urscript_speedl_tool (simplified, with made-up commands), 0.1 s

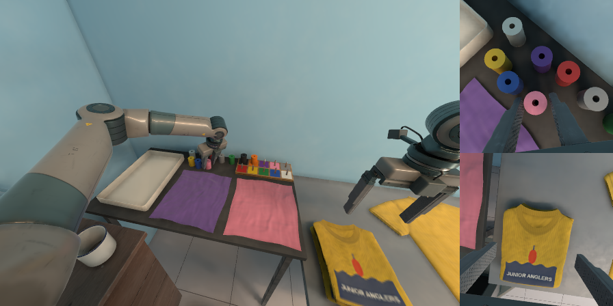R 396 372 241, 0 100 0, 98 0 -19, 128. L -112 505 605, -24 93 29, 77 0 64, 43. Base. Head 11 36. Camera 1381, 0 58 81, 100 0 0

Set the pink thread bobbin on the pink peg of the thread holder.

right: speedl(in_tool([0.000, 0.000, 0.000, 0.00, 0.00, 0.00]), a=5)
right: rq_move(0)
left: speedl(in_tool([0.000, 0.000, -0.003, 0.03, 0.00, -0.01]), a=5)
left: rq_move(178)
set_base([0.000, 0.000, 0.00])
set_head([0.00, 0.00])
